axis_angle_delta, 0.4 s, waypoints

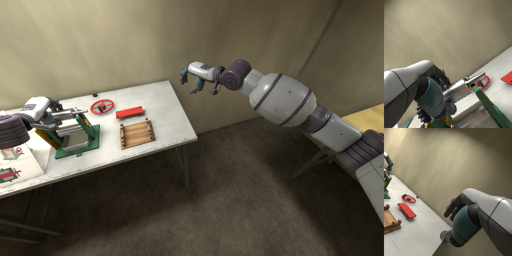R 804 18 262, 36 40 -85, 59 61 53, 38, tips 21 29 153, 33 88 155, 9 87 154. L 676 609 189, 47 23 -85, -82 -24 -52, 42, tips 22 -26 154, 33 -89 154, 8 -88 154. Base. Head 0 48. Camera 176 2 659, 67 0 -74, 0 -100 0

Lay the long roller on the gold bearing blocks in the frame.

right position: -0.1 -0.1 0.1; rotation: 0.70 -0.72 0.01 0.1; gripper: 3.9; thumb: 0.0 0.0 0.0
left position: -0.2 -0.4 -0.7; rotation: -0.86 -0.51 -0.04 0.6; gripper: 2.7; thumb: 0.3 -4.2 -1.4; index: -0.2 1.8 -0.5; middle: -0.1 1.7 -0.6
base: 0.0 0.0 0.0
